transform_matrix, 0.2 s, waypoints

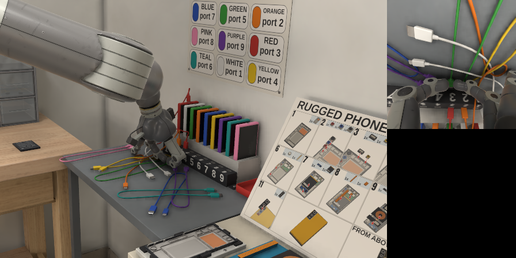R 697 -90 10, 38 -4 -93, 21 98 5, 7, tips 0 -17 157, 30 123 159, 0 14 160, -30 121 160. Base. Camera -263 -810 473, 80 53 -29, 56 -83 4
matrix: -0.902 0.211 0.378 0.697 0.213 0.976 -0.038 -0.090 -0.377 0.046 -0.925 0.010; gripper: 0.007; thumb: 0.000 -0.017 0.157; index: 0.030 0.123 0.159; middle: 0.000 0.014 0.160; ring: -0.030 0.121 0.160
base: 0.000 0.000 0.000

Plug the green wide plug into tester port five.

matrix: -0.901 0.211 0.380 0.698 0.215 0.976 -0.032 -0.090 -0.377 0.053 -0.925 0.021; gripper: 0.000; thumb: 0.000 -0.006 0.151; index: 0.030 0.114 0.167; middle: 0.000 -0.004 0.150; ring: -0.030 0.113 0.166
